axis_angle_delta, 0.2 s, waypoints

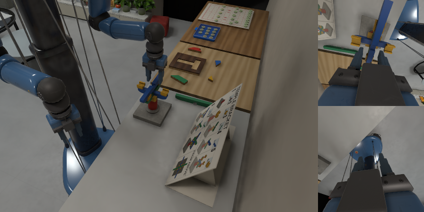R 277 -180 179, 0 0 -100, -19 -98 0, 46. L 296 236 213, 0 0 -100, -92 -40 0, 46. Base. Camera 833 -324 842, -47 52 -72, 73 68 2

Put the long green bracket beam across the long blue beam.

right position: 0.0 0.0 0.0
left position: 1.2 2.4 1.2; rotation: 0.00 0.00 1.00 8.5
base: 0.0 0.0 0.0
